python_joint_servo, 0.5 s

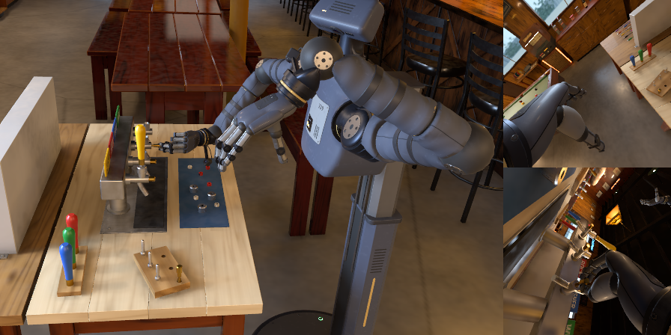R joints 32 75 -84 84 -125 -60 111, 522 -419 147, 100 -6 2, 6 98 17, 7, tips 15 35 124, 24 56 125, 6 58 125, -10 42 56, -22 42 51. L joints 28 111 6 107 109 -80 18, 403 440 528, 0 0 -100, -100 0 0, 96, tips 15 12 123, 21 -106 124, 4 -106 125, -13 -107 122, -28 -104 102. Torso joints 770. Base. Camera 609 1285 969, -21 -86 -47, -98 20 6
right.servo_j([0.567, 1.311, -1.460, 1.462, -2.176, -1.045, 1.945])
right.gripper.move(0.007)
right.move_thumb(0.015, 0.035, 0.124)
right.move_index(0.024, 0.056, 0.125)
right.move_middle(0.006, 0.058, 0.125)
right.move_ring(-0.010, 0.042, 0.056)
right.move_little(-0.022, 0.042, 0.051)
left.servo_j([0.481, 1.934, 0.100, 1.868, 1.895, -1.399, 0.318])
left.gripper.move(0.096)
left.move_thumb(0.015, 0.012, 0.123)
left.move_index(0.021, -0.106, 0.124)
left.move_middle(0.004, -0.106, 0.125)
left.move_ring(-0.013, -0.107, 0.122)
left.move_little(-0.028, -0.104, 0.102)
torso.move(0.770)
base.move(0.000, 0.000, 0.000)

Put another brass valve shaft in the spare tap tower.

right.servo_j([0.588, 1.291, -1.452, 1.433, -2.190, -1.026, 1.974])
right.gripper.move(0.000)
right.move_thumb(0.017, 0.049, 0.119)
right.move_index(0.022, 0.049, 0.123)
right.move_middle(0.006, 0.052, 0.122)
right.move_ring(-0.010, 0.042, 0.057)
left.servo_j([0.473, 1.936, 0.104, 1.866, 1.896, -1.395, 0.317])
